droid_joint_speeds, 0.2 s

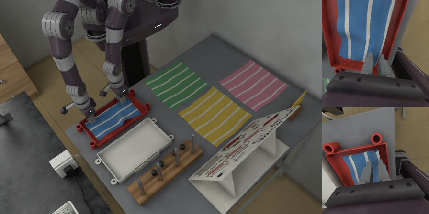R joints 47 30 60 86 3 4 -147, 263 -403 44, 0 0 -100, -99 -13 0, 19. L joints -66 76 -8 90 0 22 164, 241 -228 39, 0 -1 -100, -99 -13 0, 19. Torso joints 789. Base. Camera 1123 -462 1122, -54 27 -80, 54 84 -8

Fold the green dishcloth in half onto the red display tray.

[0.05, -0.19, 0.08, 0.05, -0.04, 0.06, -0.01, 0.75, -0.04, -0.10, 0.00, 0.09, 0.00, 0.01, 0.04, 0.75, -0.001, 0.000, 0.000, 0.00]
